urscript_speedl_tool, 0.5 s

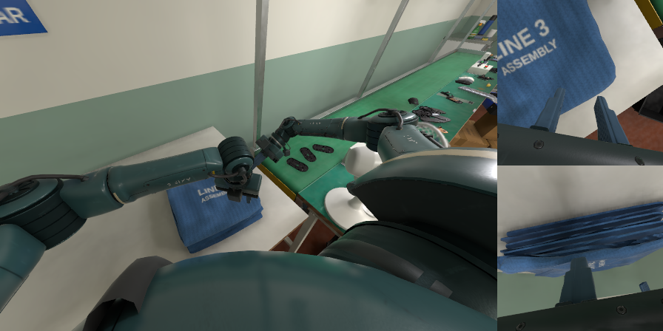R 15 477 457, -69 61 -38, 50 2 -87, 0. L -24 428 279, 1 98 18, 97 3 -24, 41. Base. Head -30 46. Camera 581, 0 72 69, 100 0 0

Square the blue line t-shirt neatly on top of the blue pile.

speedl(in_tool([0.000, 0.000, 0.000, 0.00, 0.00, 0.00]), a=5) # right
rq_move(254) # right
speedl(in_tool([0.011, 0.069, 0.021, -0.02, 0.03, 0.69]), a=5) # left
rq_move(159) # left
set_base([0.000, 0.000, 0.000])
set_head([0.00, 0.00])
